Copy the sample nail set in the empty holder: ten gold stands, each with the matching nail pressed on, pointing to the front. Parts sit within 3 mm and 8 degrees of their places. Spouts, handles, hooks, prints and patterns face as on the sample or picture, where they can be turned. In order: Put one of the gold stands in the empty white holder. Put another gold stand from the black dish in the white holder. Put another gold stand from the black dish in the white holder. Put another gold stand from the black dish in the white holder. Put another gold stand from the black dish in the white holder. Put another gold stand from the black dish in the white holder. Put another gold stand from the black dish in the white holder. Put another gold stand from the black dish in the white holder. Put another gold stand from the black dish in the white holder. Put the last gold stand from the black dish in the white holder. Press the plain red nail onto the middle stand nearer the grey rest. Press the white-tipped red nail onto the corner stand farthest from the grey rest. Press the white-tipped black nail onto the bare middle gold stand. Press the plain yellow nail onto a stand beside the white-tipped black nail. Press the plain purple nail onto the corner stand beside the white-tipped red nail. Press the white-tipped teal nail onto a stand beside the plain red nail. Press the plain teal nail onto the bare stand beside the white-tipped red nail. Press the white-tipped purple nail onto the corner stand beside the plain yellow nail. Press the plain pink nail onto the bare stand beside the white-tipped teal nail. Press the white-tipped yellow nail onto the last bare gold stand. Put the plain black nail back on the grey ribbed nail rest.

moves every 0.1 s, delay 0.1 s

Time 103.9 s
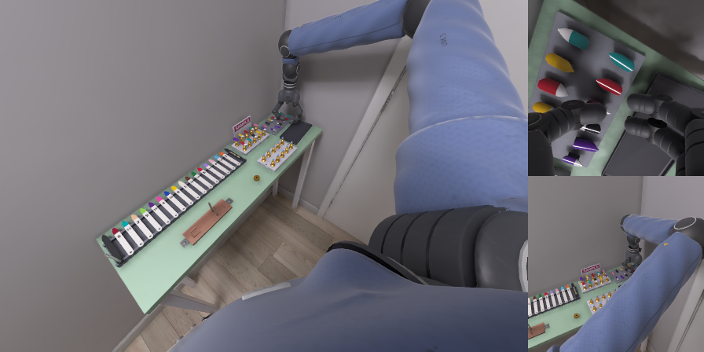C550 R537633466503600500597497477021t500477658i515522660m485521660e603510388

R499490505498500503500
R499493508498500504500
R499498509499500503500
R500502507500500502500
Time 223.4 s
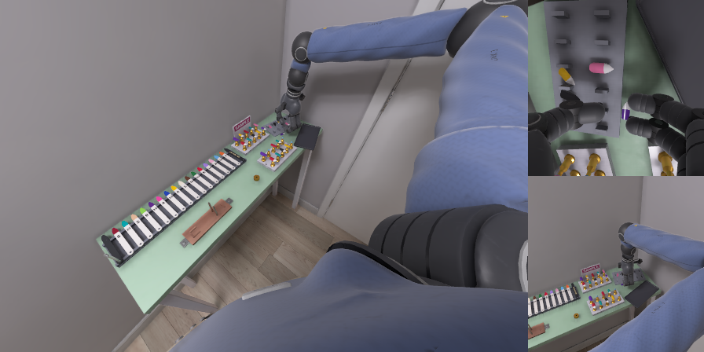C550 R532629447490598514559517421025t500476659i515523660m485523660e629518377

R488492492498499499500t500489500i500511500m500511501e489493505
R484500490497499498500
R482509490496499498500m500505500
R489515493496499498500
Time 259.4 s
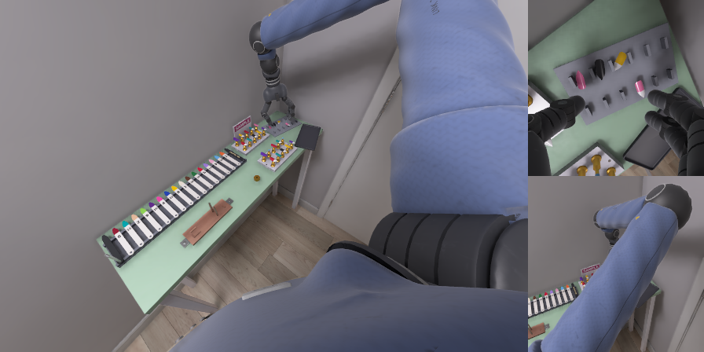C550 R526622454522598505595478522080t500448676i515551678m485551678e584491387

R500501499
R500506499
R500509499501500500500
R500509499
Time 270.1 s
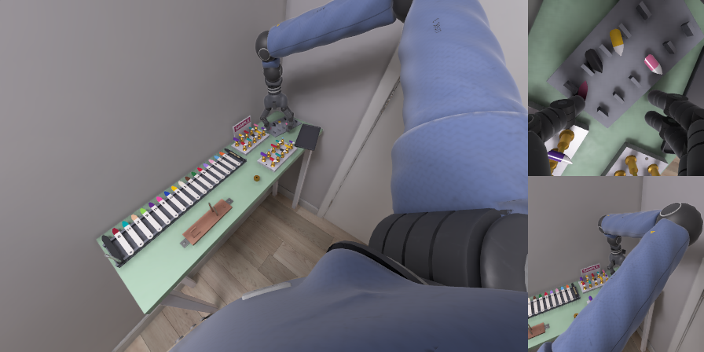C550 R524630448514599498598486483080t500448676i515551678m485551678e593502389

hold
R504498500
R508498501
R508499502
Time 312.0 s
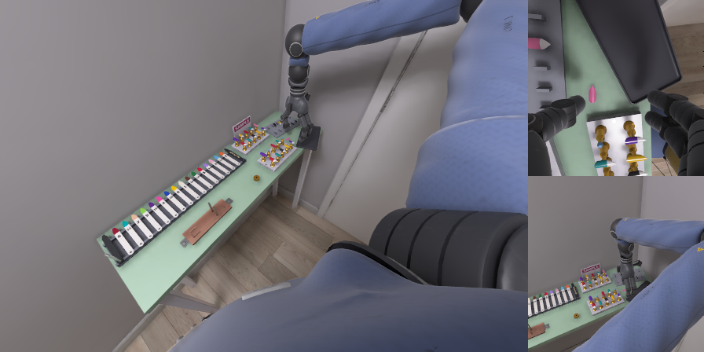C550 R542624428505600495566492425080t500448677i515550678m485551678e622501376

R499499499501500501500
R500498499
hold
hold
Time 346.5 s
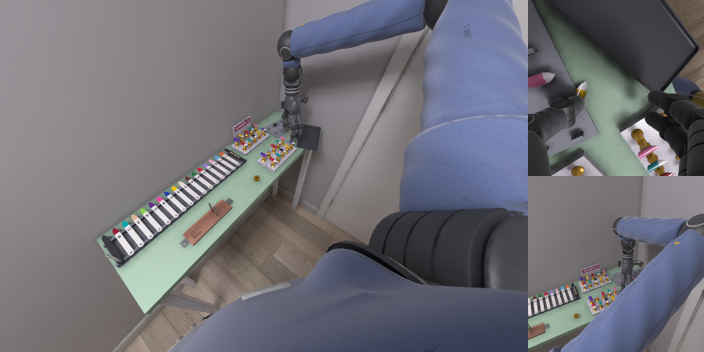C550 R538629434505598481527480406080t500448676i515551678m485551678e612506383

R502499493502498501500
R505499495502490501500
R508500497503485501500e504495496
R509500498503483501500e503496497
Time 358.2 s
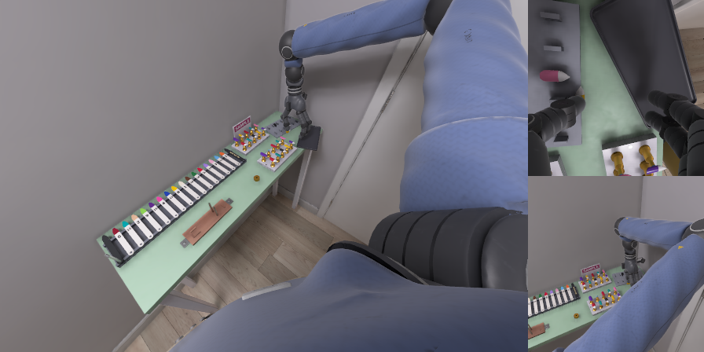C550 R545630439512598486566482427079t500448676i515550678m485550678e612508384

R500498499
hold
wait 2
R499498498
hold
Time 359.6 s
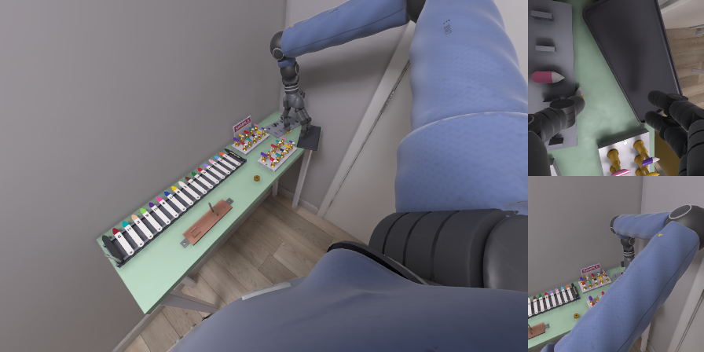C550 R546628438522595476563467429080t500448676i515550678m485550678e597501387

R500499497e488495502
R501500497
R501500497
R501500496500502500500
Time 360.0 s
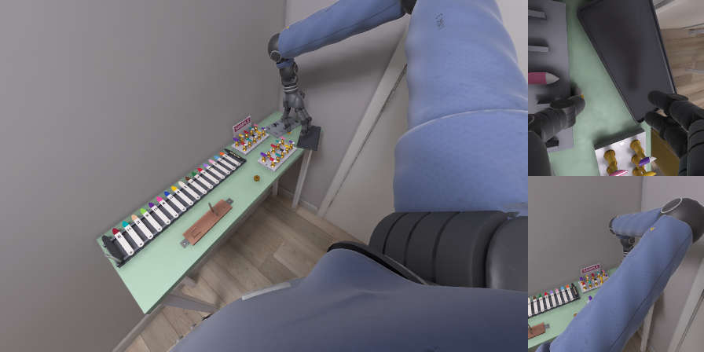C550 R547628437523594474562466430080t500448676i515550678m485550678e595499387

R500500494500506500500
R498499491499514499500
R496498490498522499500
R494498490498526499500e507511502
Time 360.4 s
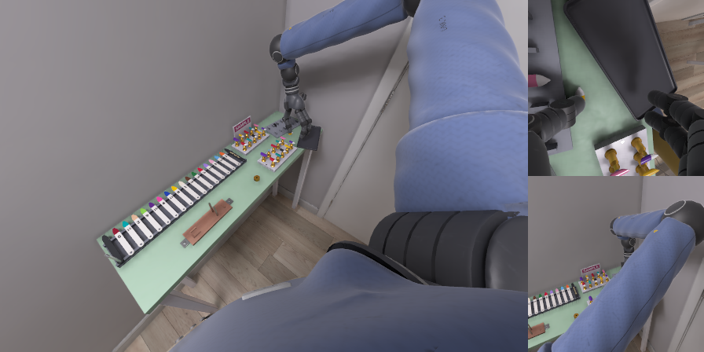C550 R546628435520593470550464421080t500448676i515550678m485550678e598502387

R494498489497526498500e501503501
R494496490495520498500e494500502
R494496492494514499500e490505505
R496497493494507499500e489508506
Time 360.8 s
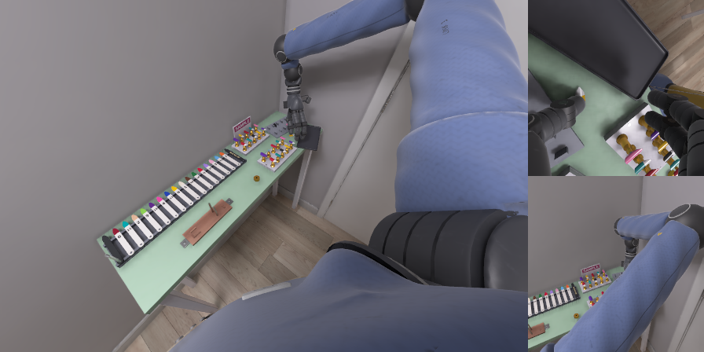C550 R543628431510591460520459411080t500448676i515550678m485550678e598502387

R498497493495502499500e489508506
R499494495498500500500e495504503
R500492498502498501500
R501489498510498502500
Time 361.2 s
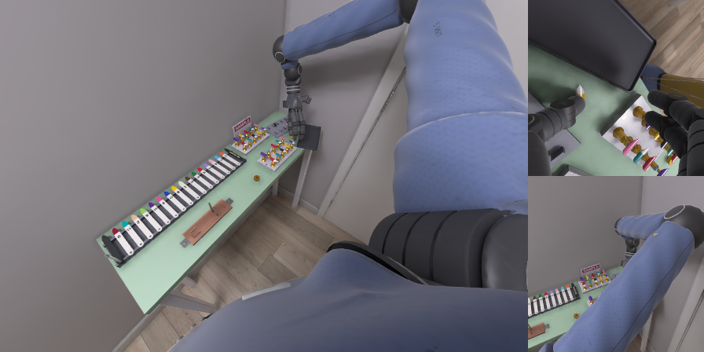C550 R543626429509589455517454413080t500448676i515550678m485550678e598502387

R501486497520499504500
R501487496521500504500
R499492497512500503500
hold
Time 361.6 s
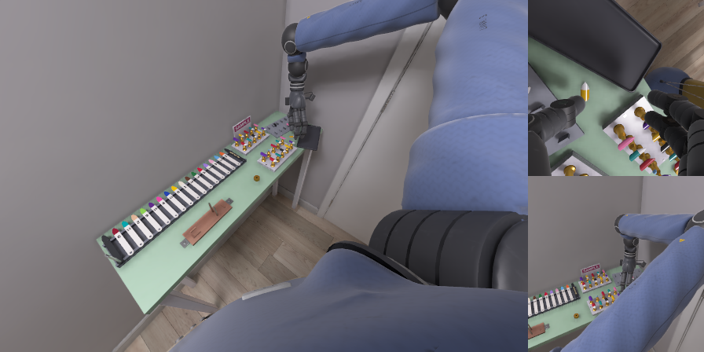C550 R543622429505598479520478404080t500448676i515550678m485550678e616500379

hold
hold
hold
hold
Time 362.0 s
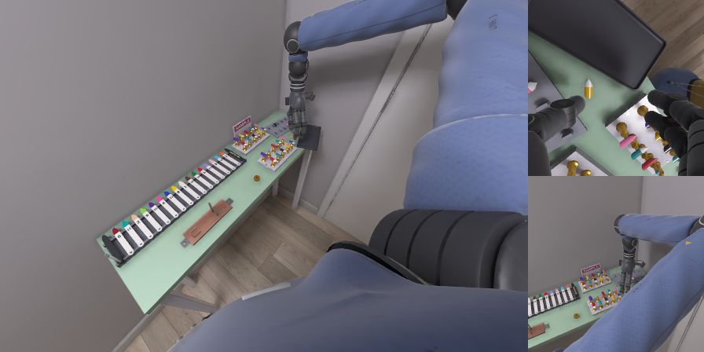C550 R543622429505598479520479404080t500448676i515550678m485550678e617500378

R501497497
hold
hold
R499498504503502500500t500503500i500497500m500497500
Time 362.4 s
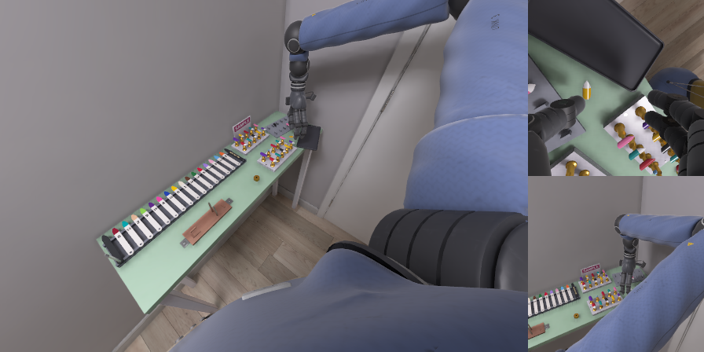C550 R543622429505598479520479404080t500448676i515550678m485550678e617500378

R499499510506504501500t500509492i500489489m500489489
R498508515510506502500t500512487i500488487m500488487
R498518517513507502500t500512484i500487484m500487484
R498519511511506501500t500511488i500489490m500489490e513519500
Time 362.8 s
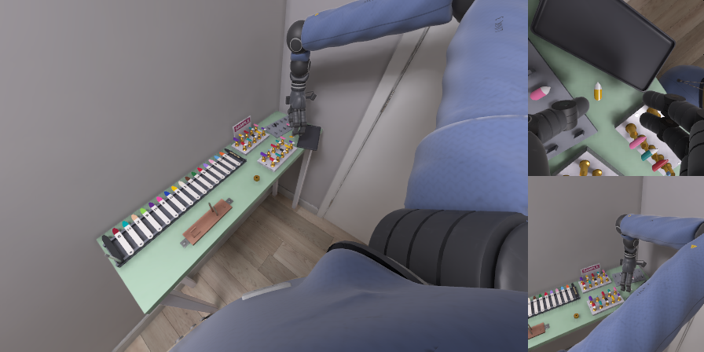C550 R542626436502600492512492401054t500460665i515537665m485537665e621504378

R498514505508504501500t500508494i500489495m500489495e514522500
R499507501505502501500i500490498m500490498e510517500
Rt500503500i500487500m500488500
Rt500503500m500490500
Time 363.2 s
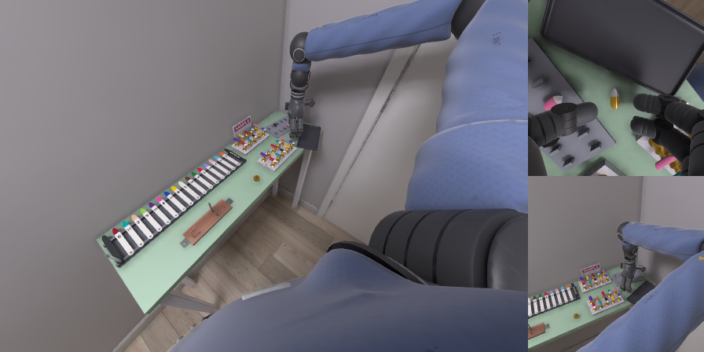C550 R542631437501600500508499400035t500469658i515526660m485526660e625509377

Rt500505500i500495500m500495500
Rt500512500i500497499m500496499
Rt500502499i500498499m500499499
R499499499t500504498i500494498m500494498
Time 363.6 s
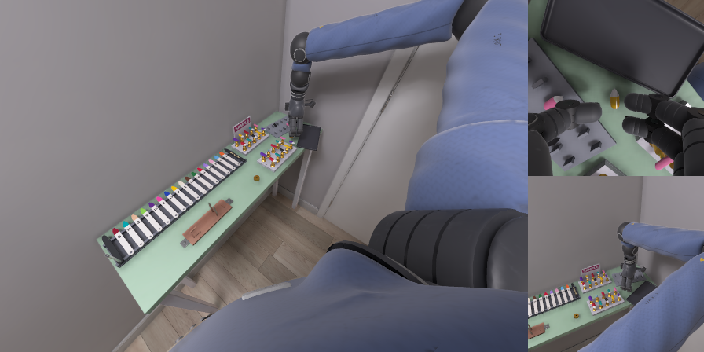C550 R542631437500600500508500400018t500477658i515518660m485518660e625509377

R498500500t500503500i500499500m500499500
hold
Rt500504501
Rt500503498i500498499m500498499
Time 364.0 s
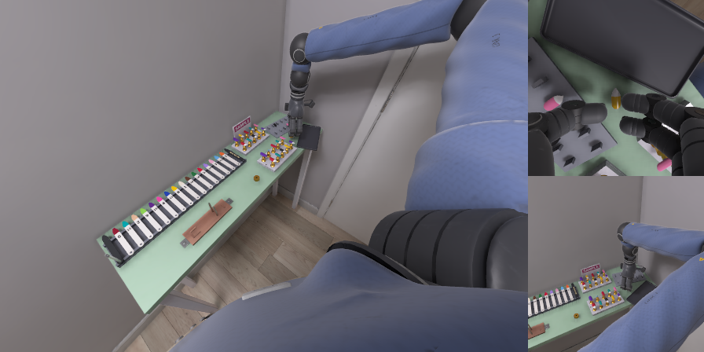C550 R541631438500600500508500400014t500480658i515516660m485516659e625509377

Rt500502500i500501500m500500501
R500502498
R500510498
R500514498m500501500
R500513498
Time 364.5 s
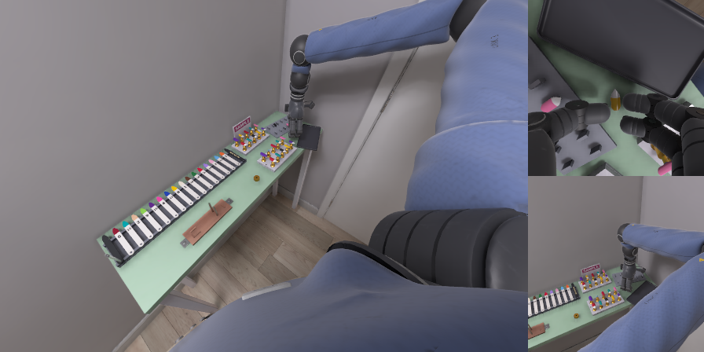C550 R542635438500600500508500400012t500482658i515517659m485516660e625511378

R499509499
R499505499
hold
R500500498
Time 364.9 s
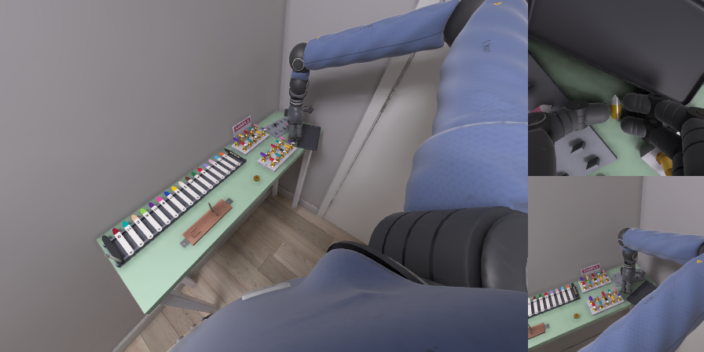C550 R541638437500600500508500400012t500482658i515517659m485517660e624513379

hold
Ri500500501
hold
Rt500505501i500496501m500496501
Ri500495500
Rm500495500
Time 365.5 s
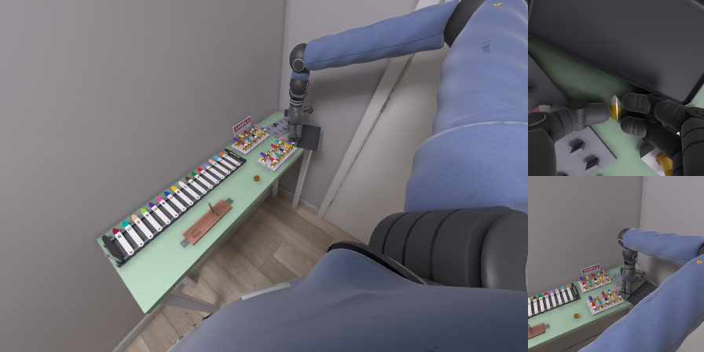C550 R541638438500600500508500400006t500485659i515514660m485514660e624513379

R500500499t500499500i500495500m500499500
Rt500500499i500499499m500499499
hold
hold
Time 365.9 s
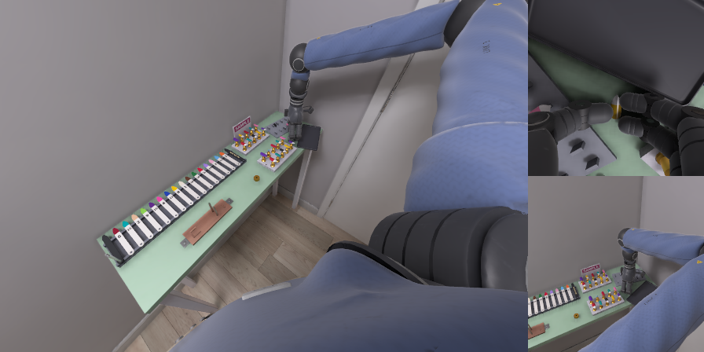C550 R541638438500600500508500400006t500485658i515513660m485514660e624513379

hold
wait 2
R500497499
R500495499
hold
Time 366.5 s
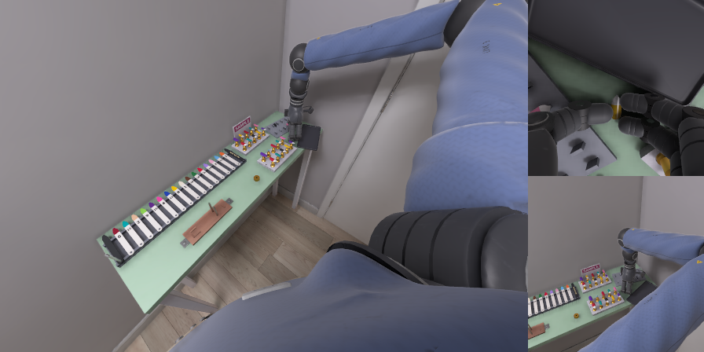C550 R542638438500600500508500400006t500485658i515514660m485514660e625513379

R499497498
hold
hold
R499494499t500501499
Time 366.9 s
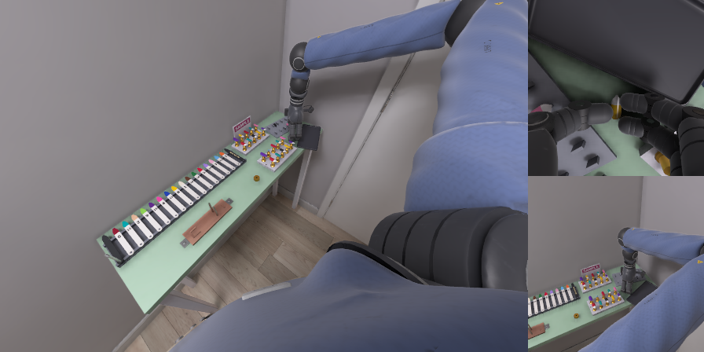C550 R542637437500600500508500400006t500485658i515514660m485514660e625513379

R499490499
R500483499m500499500
R498478497500501500500e500491497
R491475488500504500500
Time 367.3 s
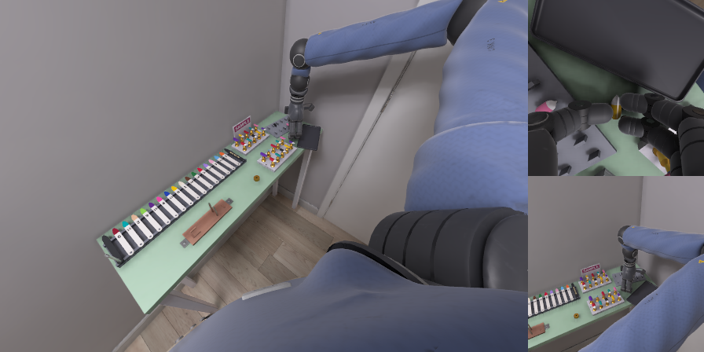C550 R541632437500600500508500400006t500485658i515514660m485514660e625510377

R483475478500508500500
R475481469500514500500
R471489463500518499500e491495504
R468492460499519499500e488496506
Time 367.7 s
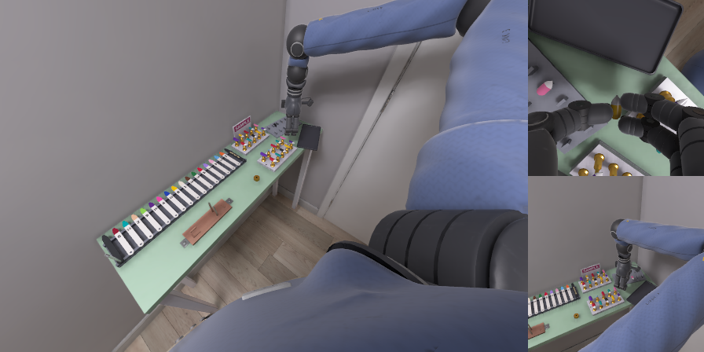C550 R532623425500600501488501401006t500485658i515514660m485514660e624506377

R468494460499520500500e488497506
R468495460499520501500e487498506
R469495460499520501500e485498507
R473497465499520500500
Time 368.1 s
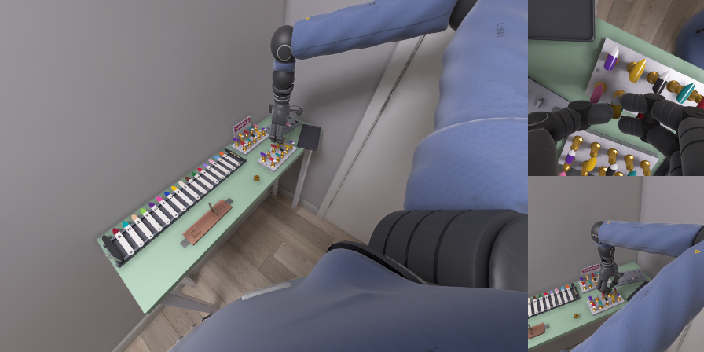C550 R520622410500600501462501407006t500485658i515514660m485514660e617504380

R478500472499519500500
R484504480499515501500
R490506488500510501500
R496504494500505500500
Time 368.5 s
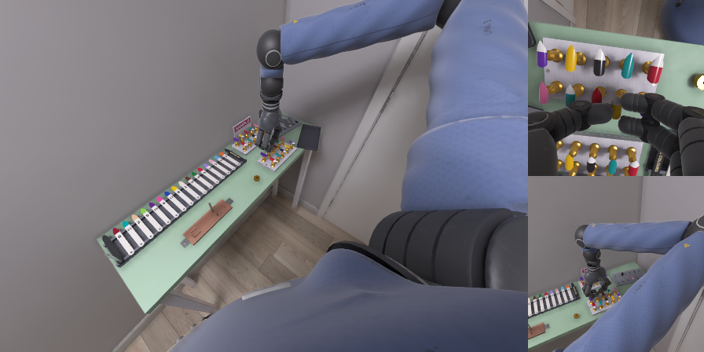C550 R512623400500600500440500420006t500485658i515514660m485514660e613505383

R499501497499502500500
hold
hold
R500500499501502498500
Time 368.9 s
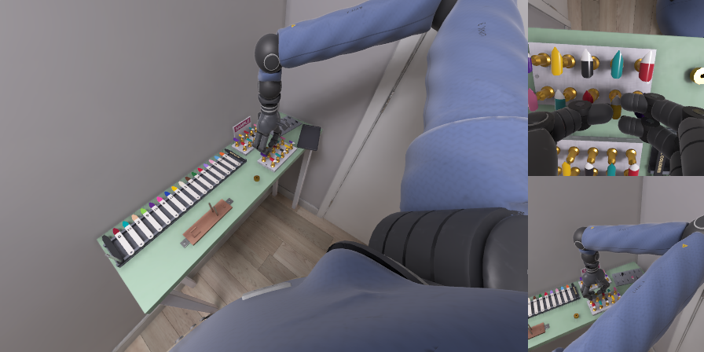C550 R511624399500600499438500422006t500485658i515514660m485514660e612505383

R500502500502505497500
R499504499
R499504499500501499500
R500503499500500499500
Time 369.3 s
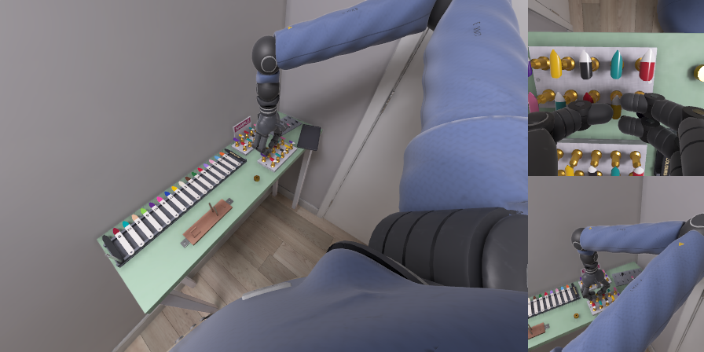C550 R511626399503600501434503425006t500485658i515514660m485514660e610506384

R500501499
Rt500501500i500499500
hold
Rm500499500
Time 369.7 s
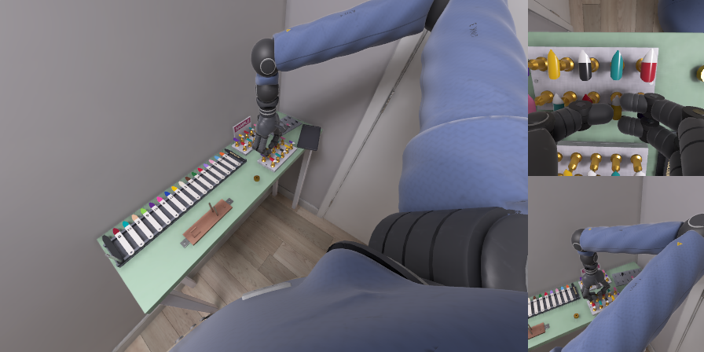C550 R511627399504600501434503425004t500486658i515513660m485513660e609506384

Rt500501500i500499500
hold
Rm500499500
hold
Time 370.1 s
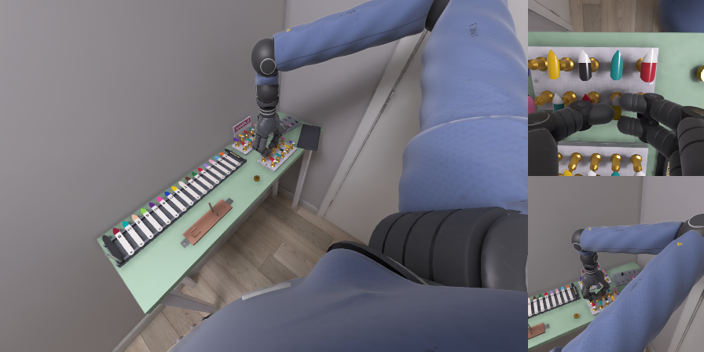C550 R511627399504600501434503425003t500487658i515512660m485513660e609506384

hold
R500499499500500501500i500499500
R500500499500500502500t500501500
R500500499500500502500
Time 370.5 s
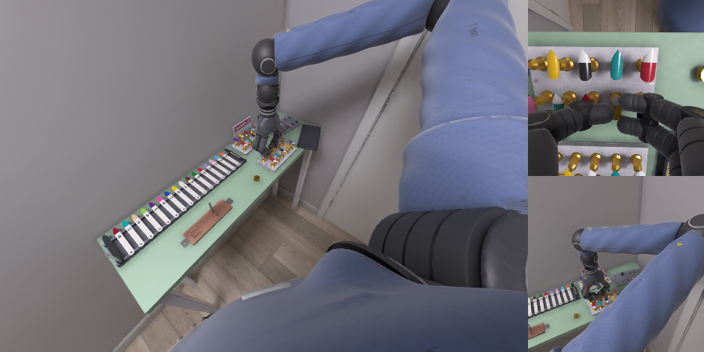C550 R511627399503600500434502425003t500487658i515512660m485512660e611506384

Rm500499500
hold
hold
R500500498
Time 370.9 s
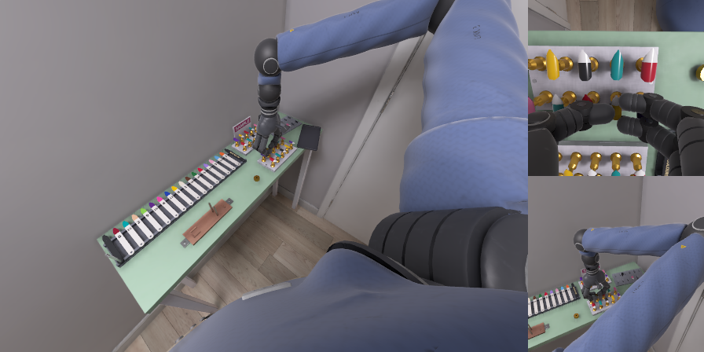C550 R511627399501600500434501425003t500487658i515512660m485512660e611507384

R500500498499500500500
hold
R500500499
hold
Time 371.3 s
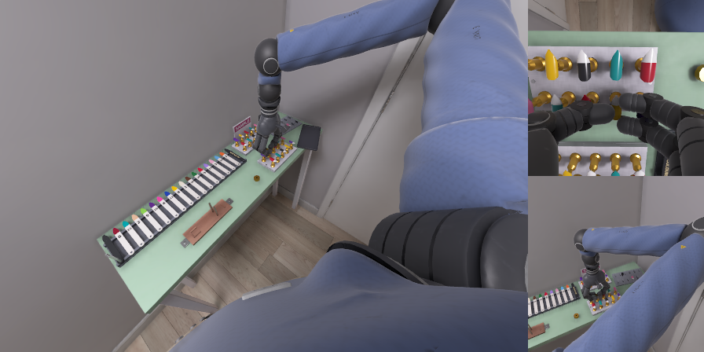C550 R511627399501600499434500425003t500487658i515512660m485512660e612507384

hold
R500499499500500501500
R500498499499500501500
R500498499499500501500
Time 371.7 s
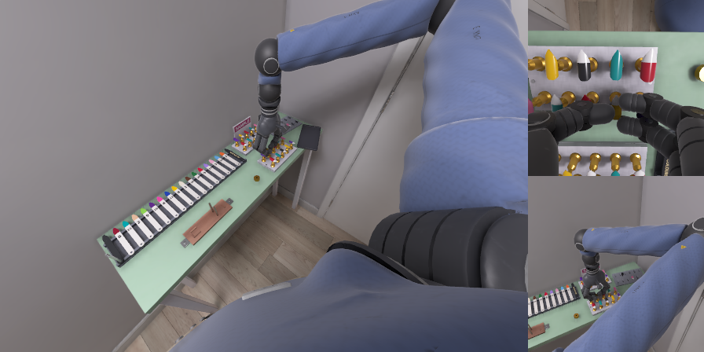C550 R511627399500600499434499425002t500487658i515512660m485512660e613507383

Ri500499500
Rm500499500
hold
Rt500501500
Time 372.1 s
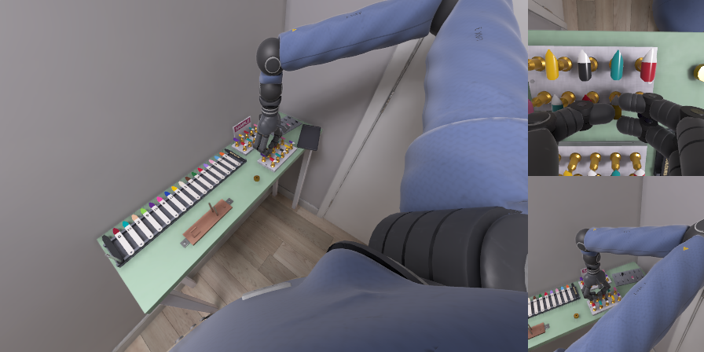C550 R511627399500600498434498425002t500487658i515511660m485511660e613508383

hold
R500498498t500500499m500501500
Rt500498500i500502500m500502500
Rt500497500i500503500m500504500
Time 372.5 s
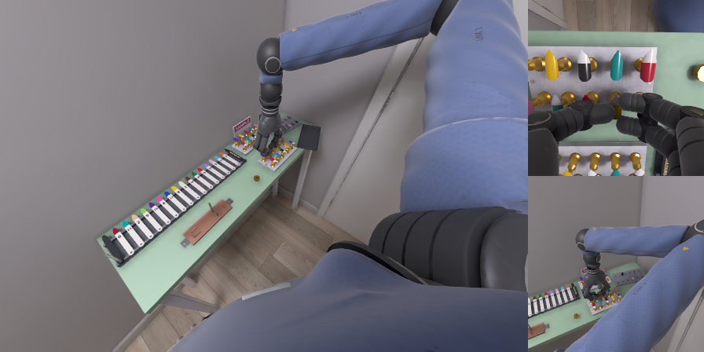C550 R511626399499600498434498425003t500486658i515512660m485512660e613508383

Rt500496500i500505500m500504500
hold
Rt500497500m500502500
hold
